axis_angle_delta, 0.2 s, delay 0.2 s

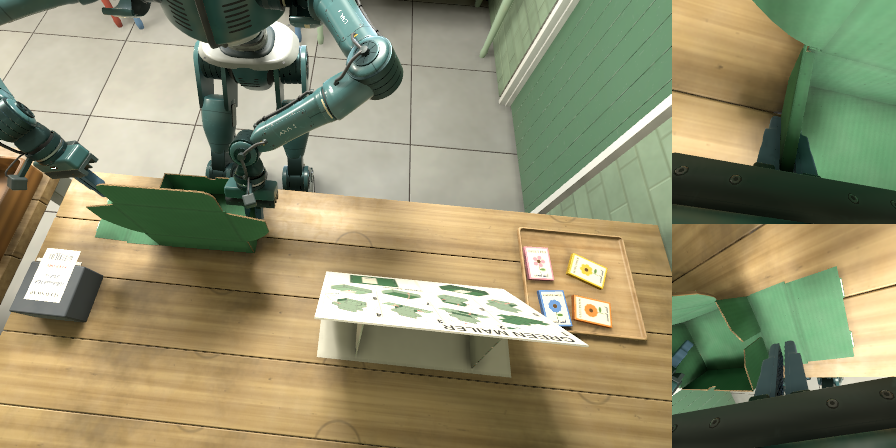R 484 -220 113, 15 35 -92, -9 -93 -36, 5. L 509 111 26, 46 -1 -89, -2 -100 0, 9. Base. Camera 847 316 829, -40 -1 -91, -6 100 2

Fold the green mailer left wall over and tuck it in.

right position: -0.1 -7.4 -4.9; rotation: 0.86 0.25 0.44 17.7; gripper: 0.0
left position: 0.1 0.0 -0.3; rotation: 0.11 -0.99 0.08 0.6; gripper: 0.0
